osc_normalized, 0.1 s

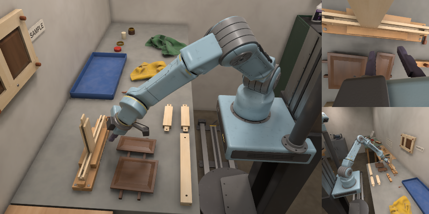R 603 237 102, 49 -6 -87, 27 -94 22, 46. Base. Camera 408 843 745, 3 -77 -63, -100 -6 2

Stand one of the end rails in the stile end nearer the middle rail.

[-0.094, -0.098, -0.017, -0.104, 0.100, 0.097, -0.27, 0.000, 0.000, 0.000]
